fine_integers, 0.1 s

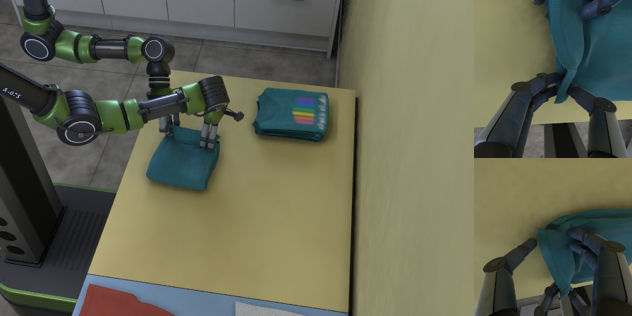R 528 111 785, -12 -11 -99, -5 -99 11, 50, tips 0 -34 146, 12 33 147, -12 33 147. L 412 121 796, 20 -10 -97, -4 -100 9, 0, tips 0 20 143, 12 3 144, -12 5 144. Base. Camera 777 -929 1994, -10 63 -77, 99 16 0
52838,11087,78507,30247,-800,-1771,4984,0,-3372,14567,1151,3322,14653,-1152,3321,14661,41227,12075,79571,30311,-503,3121,0,0,2031,14282,1152,267,14446,-1151,518,14405,0,0,0

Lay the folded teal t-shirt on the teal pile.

52849,10638,78439,30248,-805,-1768,5019,0,-3400,14571,1151,3351,14656,-1151,3400,14659,41224,12089,79568,30307,-510,3117,32,0,98,13454,1151,1755,13553,-1152,1938,13587,0,-6,-2
